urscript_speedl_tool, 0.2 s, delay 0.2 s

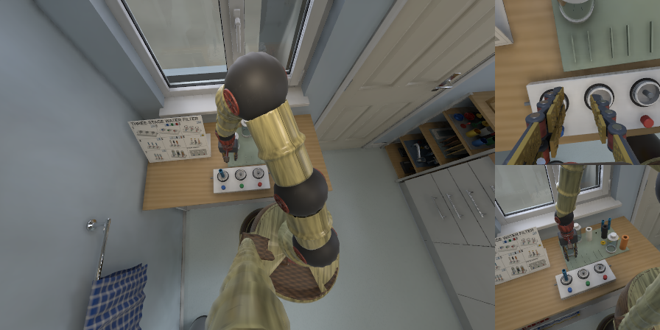R -92 871 377, -1 100 -1, 100 1 1, 37. Camera 1062, 0 93 36, 100 0 0

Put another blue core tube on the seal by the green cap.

speedl(in_tool([0.172, 0.155, 0.011, 0.02, 0.01, 0.19]), a=5)
rq_move(184)
